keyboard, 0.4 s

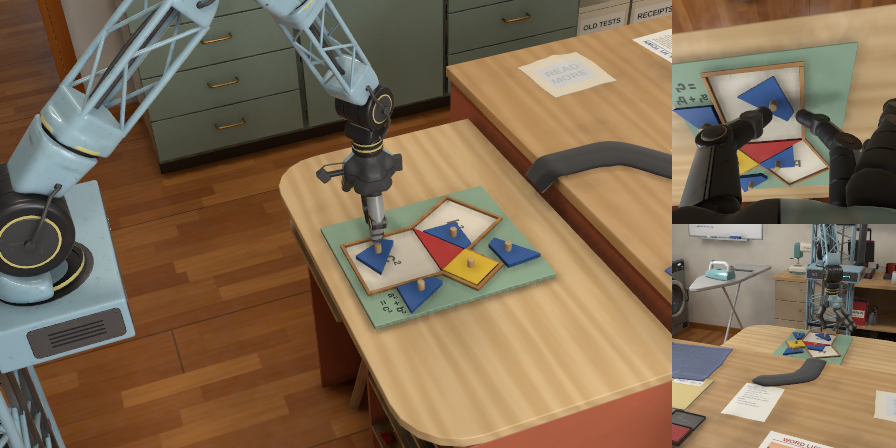R -3 1073 1415, 1 100 0, -17 0 99, 31, tips 0 -28 176, 30 125 157, 0 26 178, -30 125 157. Camera 1945, -4 60 80, 100 7 0

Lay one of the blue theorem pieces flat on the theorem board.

> f1 s6 z6
